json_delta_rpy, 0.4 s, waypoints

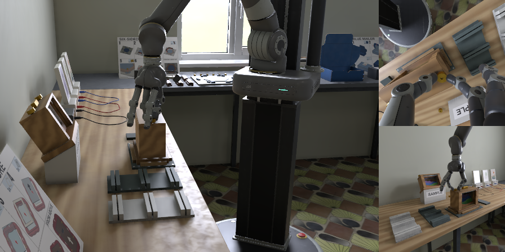R 412 -300 178, 2 0 -100, 100 0 2, 19, tips 0 -22 175, 30 94 176, 0 20 178, -30 96 176. Base. Camera 1735 382 596, -88 -36 -29, -38 92 2

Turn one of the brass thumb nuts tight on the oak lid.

{"arm": {"position": {"x": -2.5, "y": -2.6, "z": 17.9}, "rotation": {"roll": 0.0, "pitch": 0.0, "yaw": -1.8}, "grip": 0.18, "thumb": {"thumb_x": 0.0, "thumb_y": -4.8, "thumb_z": 0.3}, "index": {"index_x": 0.0, "index_y": 1.0, "index_z": 0.0}, "middle": {"middle_x": 0.0, "middle_y": 4.6, "middle_z": 0.6}, "ring": {"ring_x": 0.0, "ring_y": 0.6, "ring_z": 0.2}}}
